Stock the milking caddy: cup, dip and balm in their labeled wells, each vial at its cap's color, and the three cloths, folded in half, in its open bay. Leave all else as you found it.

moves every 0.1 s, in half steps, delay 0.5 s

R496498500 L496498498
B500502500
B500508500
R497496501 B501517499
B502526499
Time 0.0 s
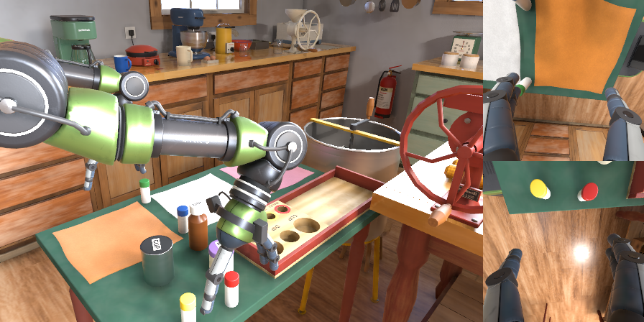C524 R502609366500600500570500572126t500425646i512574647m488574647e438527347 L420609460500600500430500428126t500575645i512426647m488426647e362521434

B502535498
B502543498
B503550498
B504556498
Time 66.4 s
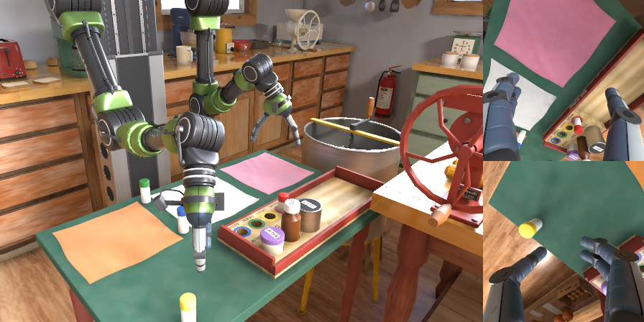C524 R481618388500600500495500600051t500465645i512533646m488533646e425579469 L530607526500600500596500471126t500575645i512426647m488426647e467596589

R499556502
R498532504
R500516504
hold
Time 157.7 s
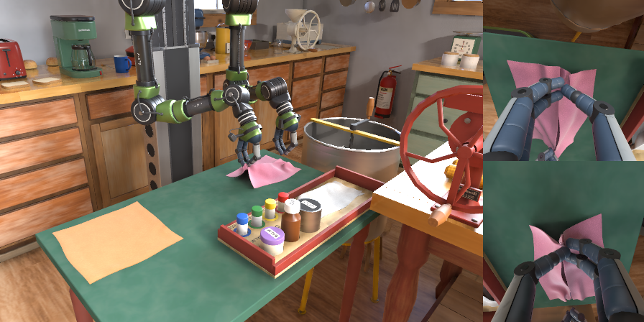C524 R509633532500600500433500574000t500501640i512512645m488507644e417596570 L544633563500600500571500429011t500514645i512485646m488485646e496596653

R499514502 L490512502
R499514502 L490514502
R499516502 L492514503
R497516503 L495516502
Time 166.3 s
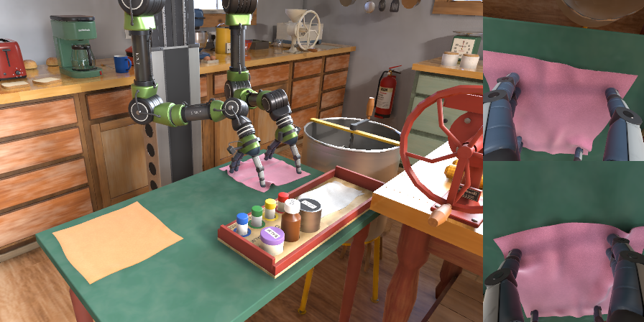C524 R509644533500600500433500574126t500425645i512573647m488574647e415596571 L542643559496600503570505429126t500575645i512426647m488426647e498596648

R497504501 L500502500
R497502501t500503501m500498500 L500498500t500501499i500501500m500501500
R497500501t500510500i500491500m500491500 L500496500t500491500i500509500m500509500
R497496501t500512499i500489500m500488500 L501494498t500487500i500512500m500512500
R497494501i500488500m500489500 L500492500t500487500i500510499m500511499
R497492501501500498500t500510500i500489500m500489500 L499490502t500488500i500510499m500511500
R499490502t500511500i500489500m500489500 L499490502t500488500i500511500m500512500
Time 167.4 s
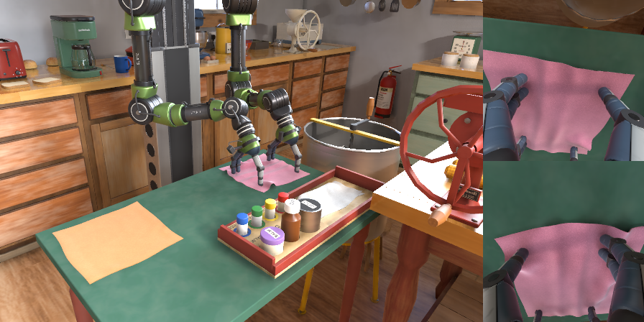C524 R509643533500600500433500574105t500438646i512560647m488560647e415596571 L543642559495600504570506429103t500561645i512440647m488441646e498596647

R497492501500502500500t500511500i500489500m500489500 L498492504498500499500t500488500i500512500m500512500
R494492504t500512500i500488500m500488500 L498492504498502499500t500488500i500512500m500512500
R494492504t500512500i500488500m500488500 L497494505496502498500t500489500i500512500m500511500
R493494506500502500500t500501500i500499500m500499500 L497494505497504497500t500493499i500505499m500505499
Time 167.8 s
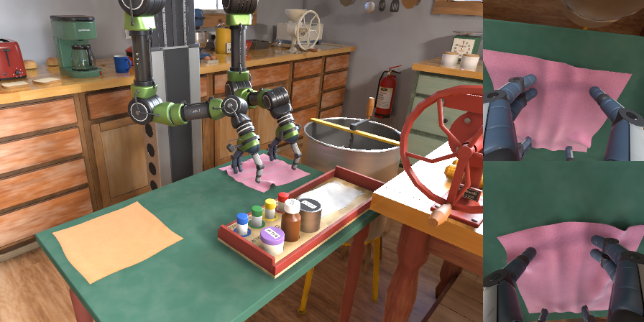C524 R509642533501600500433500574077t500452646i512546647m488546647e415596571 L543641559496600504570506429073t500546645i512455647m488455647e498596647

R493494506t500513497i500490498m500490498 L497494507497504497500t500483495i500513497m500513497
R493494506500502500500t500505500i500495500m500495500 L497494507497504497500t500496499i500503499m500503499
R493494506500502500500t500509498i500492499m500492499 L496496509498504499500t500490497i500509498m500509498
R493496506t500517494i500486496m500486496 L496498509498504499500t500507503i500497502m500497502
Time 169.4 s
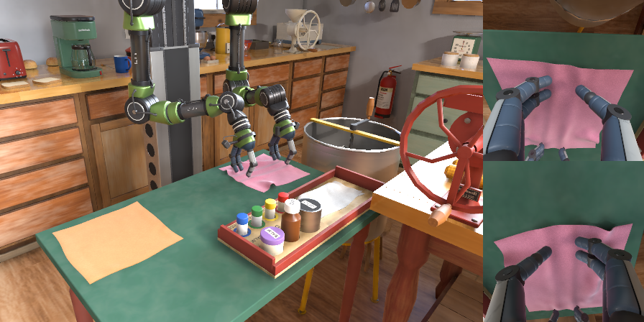C524 R505640535500600500437500578035t500473645i512525646m488525646e411596572 L541640562499600501565502424036t500527646i512474647m488474647e496596653

R499514502 L499514502
R499512502 L499510502
hold
hold
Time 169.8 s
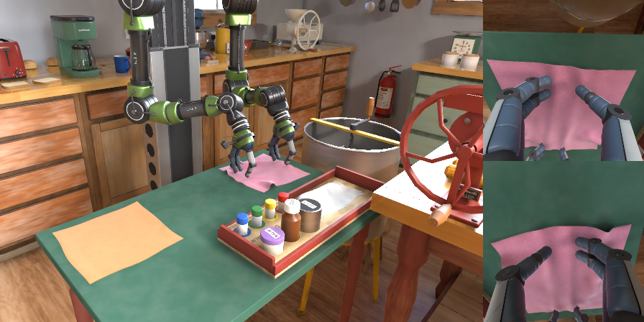C524 R504641536500600500437500578035t500473645i512526646m488525646e410596572 L541641563499600501564502423036t500527646i512474647m488474647e496596653

L497500501
hold
hold
hold
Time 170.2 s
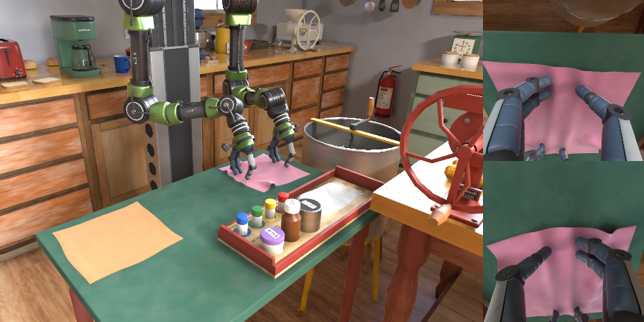C524 R504643536500600500437500578035t500473645i512526646m488525646e410596572 L541642563499600501564502423036t500527646i512474647m488474647e496596654

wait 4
R498500499 L499502502499500497500
R498502499 L499506502497500497500
R498506499 L499508502
R499508502 L499508502
R499508502 L499506502
L499508502
Ri500501501 L499506502
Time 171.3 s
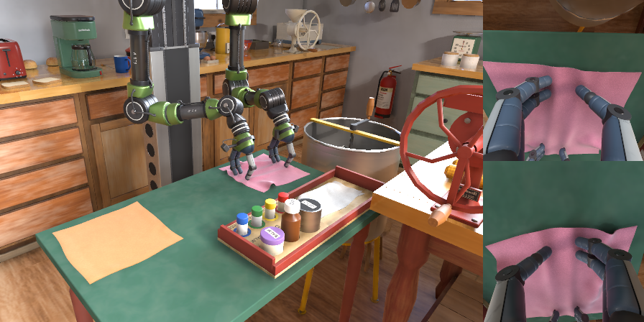C524 R504643535500600500437500578035t500473645i512526646m488525646e410596572 L541643563500600501564501423036t500527646i512474647m488474647e495596654

Rt500499501
R499506502m500501501
hold
R499506502t500505500i500496500m500496500 Lt500494500i500505500m500505500
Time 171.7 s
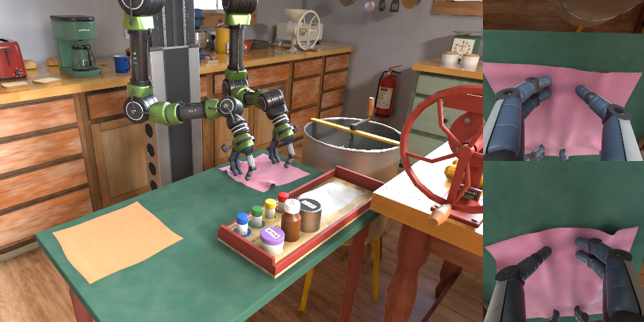C524 R504644535501600500437500578035t500473645i512526646m488526646e410596572 L541644563500600500564500423036t500527646i512474647m488474647e495596655

Rm500495500
Ri500495500 Lm500505500
R499506502t500500499m500495500 Lt500500499i500501500m500505500
Ri500499500m500495500 Lm500505500
Rm500495500 L499504502m500505500
R500504500i500501500m500495500 L500504500m500506500
Rt500499500m500498500
R501506498498502499500t500509498i500493499m500492498 L500506500t500497499i500503499m500504498
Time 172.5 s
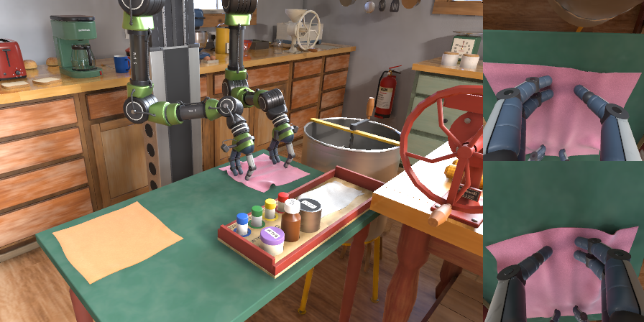C524 R504643536501600500437500578031t500475646i512525647m488521647e410596572 L541643563501600500564500424030t500524646i512475647m488479647e495596655

Rt500519494i500485496m500485495 Lt500486496i500511497m500512496
Rt500525490i500479493m500479492 Lt500477491i500518494m500519492
Rt500520491i500481493m500481492 L501502498t500478490i500521493m500519492
Rt500512495i500487495m500487495 Lt500484493i500516495m500514495
Rt500488509i500508506m500508506 L499498502t500491497i500510497m500510497
Rt500489509i500507507m500506506
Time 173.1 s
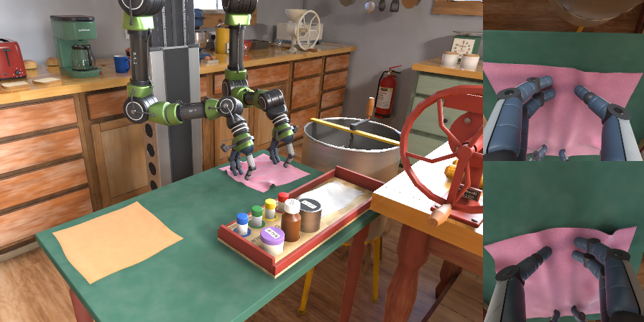C524 R504644536500600501437500578025t500478644i512522646m488518646e410596572 L541644563500600500564500423027t500524645i512476646m488482647e495596655

Rt500493506i500504505m500503504 Lt500492497i500507498m500511496
Rt500500502i500500502m500499502 Lt500491497i500507498m500511496
Rt500502501i500498501m500497501 Lt500490496i500508497m500511495
Rt500503501i500497501m500497501 Lt500512507i500491505m500493504
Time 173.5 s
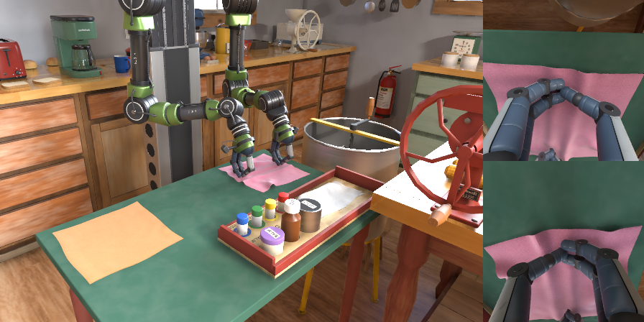C524 R504644535501600500438500578000t500497637i512504641m488502641e410596572 L541644563500600500564500423000t500503637i512495641m488498641e495596655

Rt500504501i500496501m500496501 Lt500508507i500496505m500498504
Rt500502500i500498500m500498500 Lt500508505i500495504m500496503
R499504502t500490499i500511499m500514499 L497498501t500511502i500487502m500483502
R500498500t500489499i500512499m500516498 L499494502i500488501
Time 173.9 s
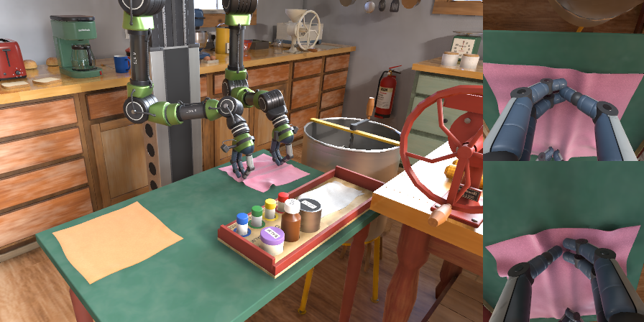C524 R504644535501600500438501578000t500490645i512507646m488505646e410596572 L541644563500600500564500423000t500502639i512496642m488499643e495596655

R500490500t500491500m500514499 L499488502t500512501i500486501m500481500
R500482500t500486500i500516500m500516500 L499482502t500517500i500482500m500482499
R497482501t500484500i500517500m500516501 L497484501t500517500i500483500m500484500
R497488503t500485500i500515500m500514501 L497488503t500512500i500488500m500490501
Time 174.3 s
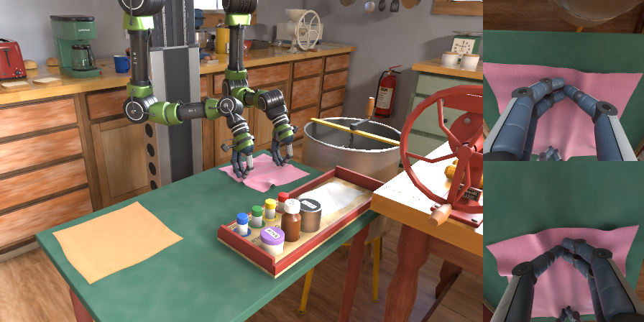C524 R504643536501600500438501578000t500492646i512506647m488504647e410596572 L541644563500600500564500423000t500509644i512493646m488496646e495596655

R496496505i500509501 Lt500505500i500495500
L497498503
R497500505 L497500503
hold
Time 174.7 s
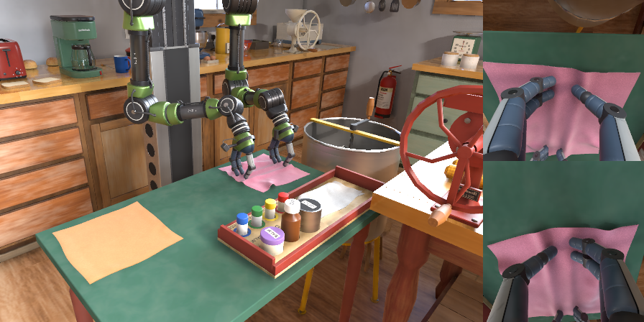C524 R504642535501600500438501578028t500477645i512522646m488522646e410596572 L541642563500600500564500423036t500527645i512474647m488474646e495596655

R497498505 L496500505
hold
R497498505 L496500505
hold
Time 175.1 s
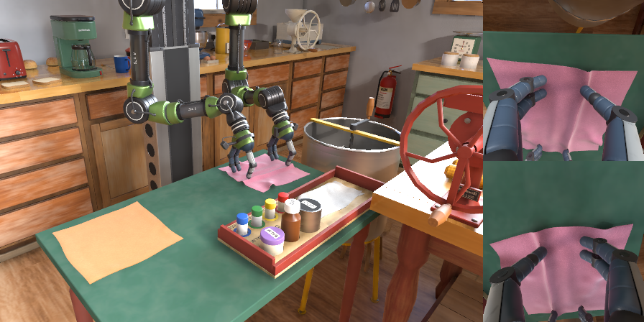C524 R504641536501600500438500578051t500466645i512533647m488533647e410596572 L541641563500600500564500423051t500534645i512467647m488467647e495596655

R496500505 L497498503
L497498503
R497502503 L497500503
R498504504 L497504503
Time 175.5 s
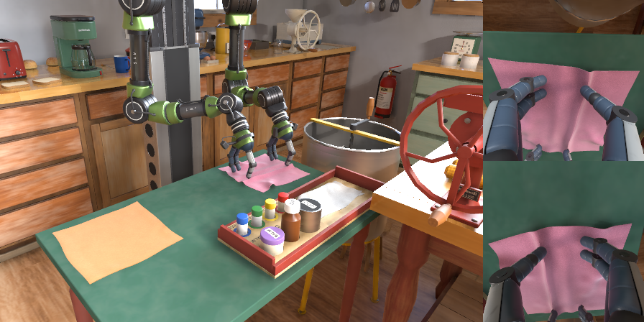C524 R504641536501600500438501578051t500465645i512534647m488533647e410596572 L540641564500600500564500423051t500535645i512467647m488467647e495596656

R498506504 L499506502
R499508502 L499508502
L499506502
hold
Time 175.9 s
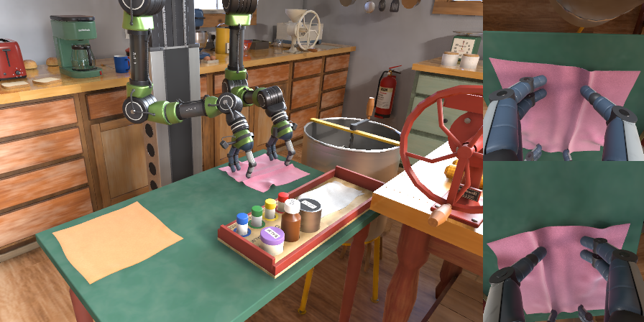C524 R503641537501600500438500578051t500465645i512534647m488533647e409596572 L540641564500600500564500423051t500535645i512467647m488467647e495596656

hold
hold
hold
hold
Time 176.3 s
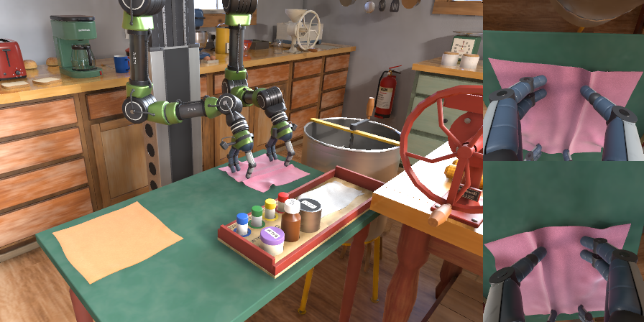C524 R503642537501600500438500578051t500465645i512534647m488533647e409596572 L540642564500600500564500423051t500535645i512467647m488467647e495596656

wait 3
R497500501t500497501i500503500m500503500 Lt500503500i500497500m500497500
R497502503 L497502503
R496506505502500501500 L496504505
R495508506t500499500 L496508505
R496508505m500501500 L496508505
R497508503 L497508503
L497508501
